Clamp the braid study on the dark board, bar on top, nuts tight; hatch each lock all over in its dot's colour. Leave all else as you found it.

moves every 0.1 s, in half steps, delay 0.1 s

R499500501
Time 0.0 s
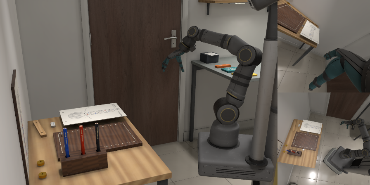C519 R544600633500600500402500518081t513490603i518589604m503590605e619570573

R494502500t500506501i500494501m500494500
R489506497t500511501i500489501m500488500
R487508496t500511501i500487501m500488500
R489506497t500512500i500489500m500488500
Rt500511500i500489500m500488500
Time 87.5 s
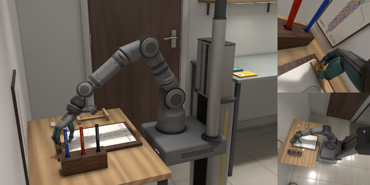C519 R425640516497600498429496430028t513520604i518560605m503560605e507556564

R496494501494372500500t500499500
R497496503494370500500
R499502504497386500500t500501500i500499500m500499500
R499512504499422499500
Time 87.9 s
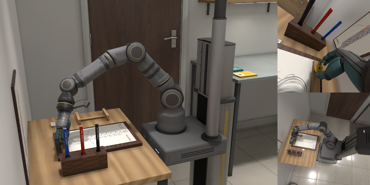C519 R425639516499600494490494401030t513518605i518560605m503561605e494564573

R499518504t500505500i500497500m500496500
Rt500506500i500496500m500495500
Ri500496500m500495500
Rt500500499i500496500m500495500
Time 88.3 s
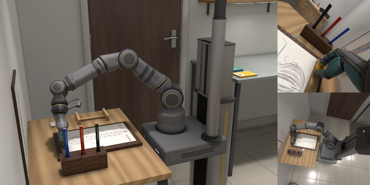C519 R424641516501600494515494401023t513522605i518557605m503557605e486572573

Rt500504499i500499500m500499500
Rt501518494i500490497m501495498
Rt503531487i499482493m501491496
Rt504536483i499478491m501488495
R500500500500512500500
R500500497500542500500m500488495e534466497
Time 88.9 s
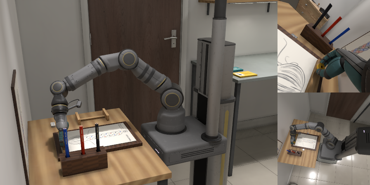C519 R425641516501600494515494401017t514525604i518555605m504555605e486572573

R500500497500574500500
R500500497500598500500
R499500499500608500500
R496502499501612501500
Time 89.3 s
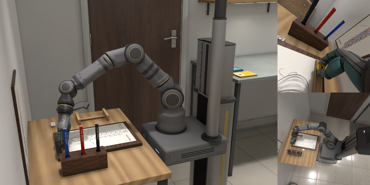C519 R425641516500600494486494401017t511524604i519553604m503555605e492565572

R494502500501610501500t510534483i498482492m501486494
R494502500501606501500
R493500502499598501500t517533483i496485493
R493498502497572503500t519533484m501485493
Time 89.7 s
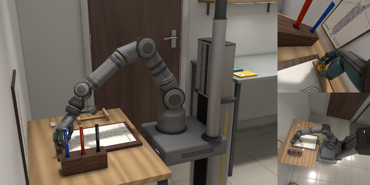C519 R426642515497600497429496430012t501527602i522548603m503556605e504558567

Rt522532484m501483493
Rt524533483
Rt526534482i498487494m500483492
hold
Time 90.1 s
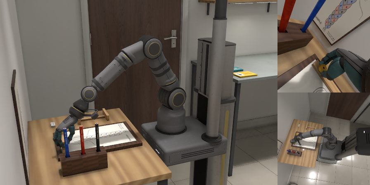C519 R426642515495600497415494448014t499527602i519549603m504557605e509556560

Rt527534482
R489496509t515521494i499492497m501490497
Rt501502500i500499500m501499500
R489494509t499500499i500501500m501501500
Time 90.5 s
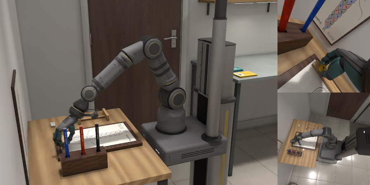C519 R426642515495600497415494448015t500526602i519549603m502557606e509556560

R490492510t499499499i499502500m501502500
R492484509500504500500t500499500i499502500m500502500
R499472504t500498500i499501499m500503500
R504456490496506496500t505494501i499505500m500504500
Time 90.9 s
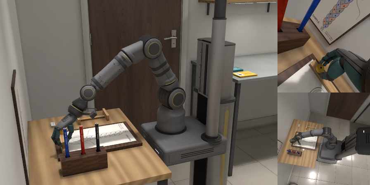C519 R424640516495600497414494450020t499524602i519553604m503559606e510556560

R509442467486514489500t509495502i499507501m500501500
R516442438476520482500t510496502i499505502m500499500
R523458416470526476500t508499502i499502501
R524476412471526478500
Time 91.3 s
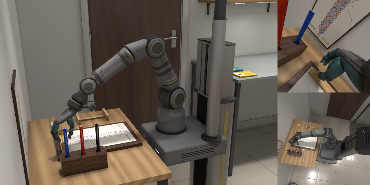C519 R426633511499600491411495455029t507519604i518559605m503561606e513555560

R522492423476520482500t503500500
R513500446484514487500t502500500
R510502470
hold
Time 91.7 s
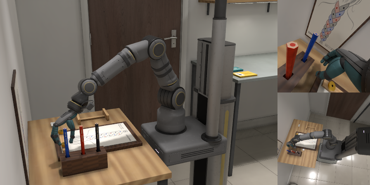C519 R430630498508597477406500467028t512519605i518559605m503560606e513556556

hold
R499500501
hold
R499500499
R504502487
R511504469
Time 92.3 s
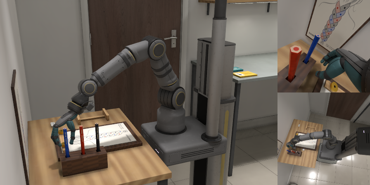C519 R430630497509597476405501468028t512519605i518559605m503560606e513556555

R516506452
R519506440t501503500i500498500m500497500
R518506445t501506500i500495500m500494500
R515504456i500495500
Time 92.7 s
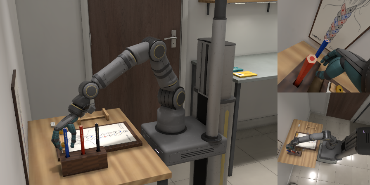C519 R432631490509597476405501468027t512519605i517559605m503559606e513557552

R510502473t500505500i500495500m500494500
Rt500504500i500495500m500494500
Rt500505500i500495500m500494500
Rt500505500i500494500m500494500
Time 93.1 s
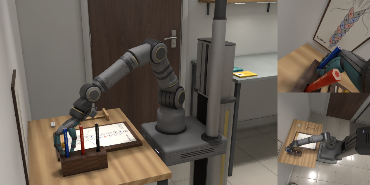C519 R434632485509597476405501467016t513525605i517553605m503553606e513558549

Rt500505500i500494500m500494500
Rt500502500i500497500m500494500
Rt500504499i500497499m500499499
Rt501508497i500495497m500499498
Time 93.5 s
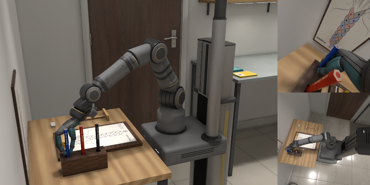C519 R434632484509597476405500468006t513529605i518549606m503546606e514558549

Rt501510496i500494497
Rt501510497i499493498m501498499
Ri499492498
Rt501508498
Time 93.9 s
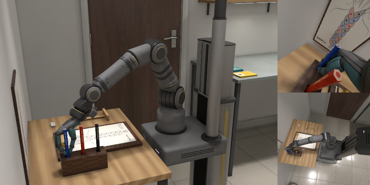C519 R434632484509597476405501468004t513531604i518549606m503545605e513558549

Rt500506499i500493498
Rm500499500
R500498500t501507498
R500484500
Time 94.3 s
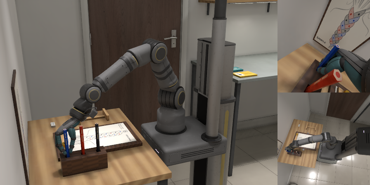C519 R434632484509597476405500468004t513530605i518548606m504545605e513558549

R500466500
R500438500499500501500
R500418503
R496408516496498501500
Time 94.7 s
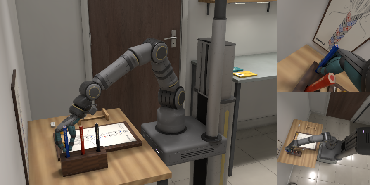C519 R435628484509597476405500468004t513530605i518548606m504545605e514557550

R489412540493494499500
R487436585482488496500
R492468632470482493500
R508498664460476492500
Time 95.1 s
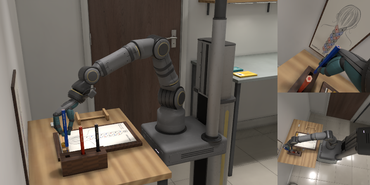C519 R434614489509596473406499465004t513530605i518548606m504545605e517555556

R525514678452472492500t502508498
R538522676448470494500i499492497
R542526675445470494500t502509497
R542530672445470494500t502509497
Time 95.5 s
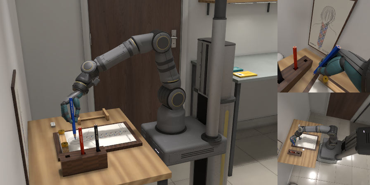C519 R437615514519586453412495453004t513530605i518548606m504545605e521551569

R540536668445470494500
R536552655446470492500
R529568637448470494500e370558527
R518578599456474493500
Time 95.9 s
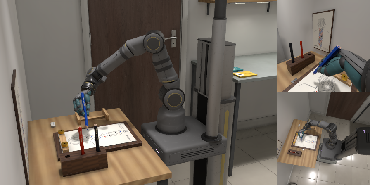C519 R443620540531569434420481443004t513530605i518548606m504544605e513553574

R508576561467480493500
R502556527480488495500
hold
R500512503
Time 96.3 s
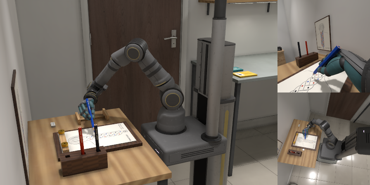C519 R446631553541553426426471439004t513530605i518548606m504544605e495563577

hold
hold
R496510507
R492520511
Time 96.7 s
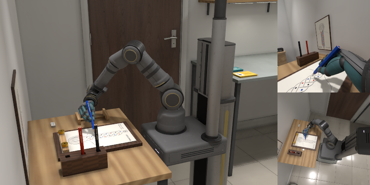C519 R446632553542551425427471439004t513530605i518548606m504544605e493564578

R492522514
R496518513
R502514510
R503512511t503509497i499491497
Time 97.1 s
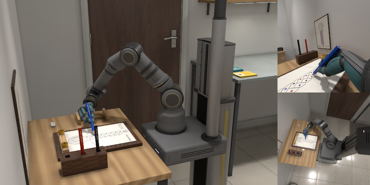C519 R445635555542551425427471439004t513530605i518548606m504544605e491567579

hold
hold
Rm500498499
hold
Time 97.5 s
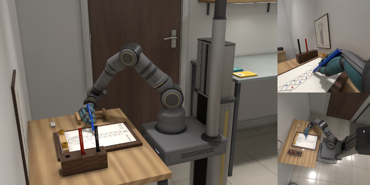C519 R445636556542551425427471439003t514530605i519548606m504544605e490567579

hold
R500502500
R497504503
R485506510
R470504516
R465502516
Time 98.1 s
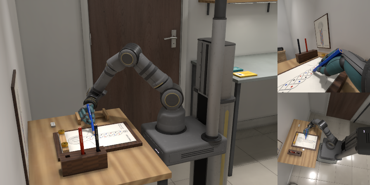C519 R444637557542551425427471439003t515530605i519549606m504542604e490568580

R472500509
R493500499
R513500490
R528500486
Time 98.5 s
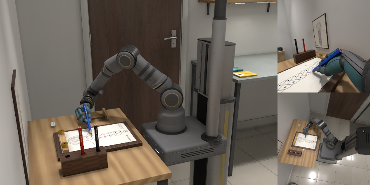C519 R441637558542551425427471439003t516530605i519549606m504542604e487570581

R534500483
R527500484t500509498
R511500489
R490500499
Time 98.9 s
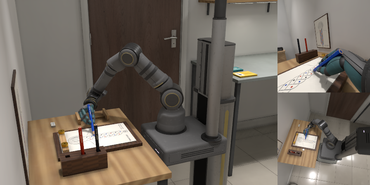C519 R445637556542551425426471439003t514530605i519549606m504542604e490568580

R475500509
R462502516
R459502519
R466500515
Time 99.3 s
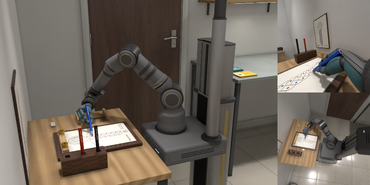C519 R442637557542551425427471439003t515530605i519548606m504542604e489569580

R480500506
R504500496
R524500487
R537500483
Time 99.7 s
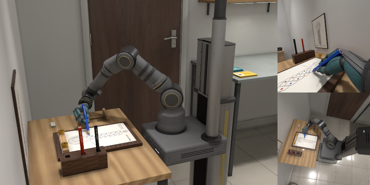C519 R439637558542551425427471439003t515530605i519549606m504542604e487571581

R539500480
R530500487
R517502491
hold
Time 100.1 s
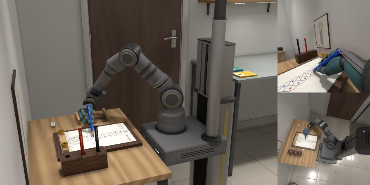C519 R445637555542551425426471439002t514531605i519549606m504542604e490568580

hold
hold
R499502496
R497502494
R486502500
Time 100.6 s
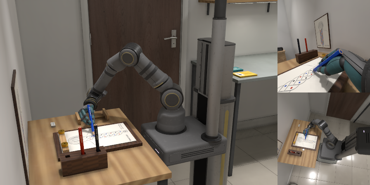C519 R445637555542551425426471439002t514531605i519549606m504542604e490568580

R472502509
R459502519
R456502522
R465502516
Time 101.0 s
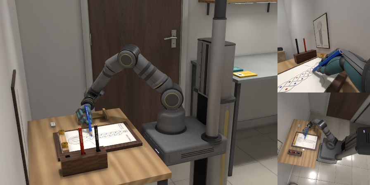C519 R441637556542551425427471439003t515530605i519549606m504542604e488569580

R479500507
R503500494
R525500486
R539500480
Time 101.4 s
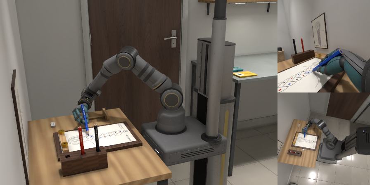C519 R438637557542551425427471439003t515530605i519549606m504542604e486572581

R545500477
R534500480
R517502486e507492487
R491502497
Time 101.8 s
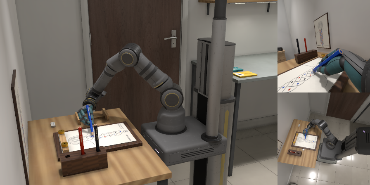C519 R444637554542551425426471439002t514531605i519549606m504542604e490568580

R470502510
R456500519
R452498523
R462494513
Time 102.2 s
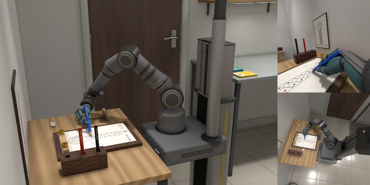C519 R440637556542551425427471439003t515531605i519549606m504542604e488570579

R483490503
R535484495
R583484492
R600492494
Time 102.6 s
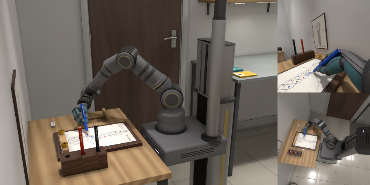C519 R439636556542551425426471439002t514531605i518549606m504542604e487571580

R588502496
R555508498
hold
hold
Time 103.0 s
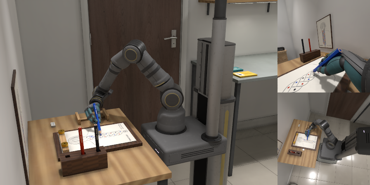C519 R453636556542552425426471439002t513531605i518549606m504542604e494564579

hold
hold
R487492502
R475484503
R455484506
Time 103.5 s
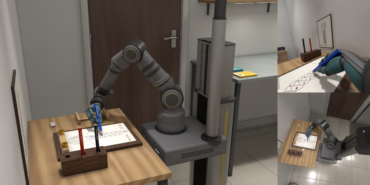C519 R453636556542552425426471439002t513531605i518549606m504542604e494564579

R441490506
R442504508
R453514505
R472514503
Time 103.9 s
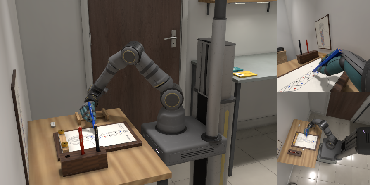C519 R445634557542552426427471438002t513531605i518549606m504542604e492566580

hold
hold
hold
hold
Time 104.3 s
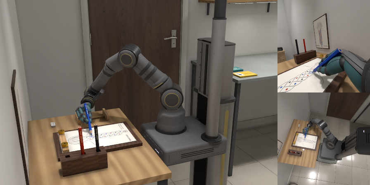C519 R442636557542551425427471439002t513531605i518549606m504542604e489569580

R503504503
R504508507
R506510508
R506506506
R510504498
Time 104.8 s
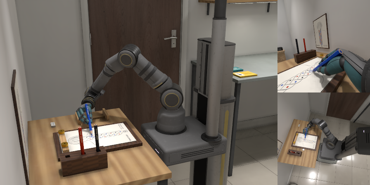C519 R442637558542551425427471439002t514531605i519549606m504542604e489569581

R517502491
R517502491
R510500493
R501494493
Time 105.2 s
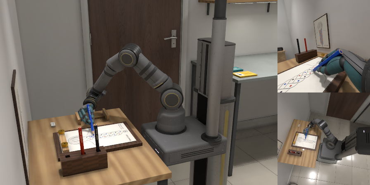C519 R444637557542551425426471439002t514531605i519549606m504542604e489568580

R493490493
R482484496
R470484505
R470492507
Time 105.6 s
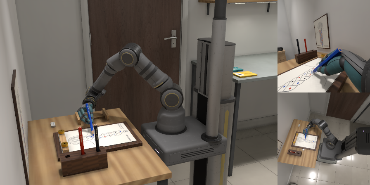C519 R443636556542551425427471439002t513531605i519549606m504542604e490568580

R476504507
hold
hold
R497502503
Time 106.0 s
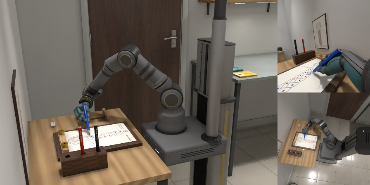C519 R440636557542551425427471439002t513531605i519549606m504542604e488570581

R499500501
hold
hold
R501504504
R504508507
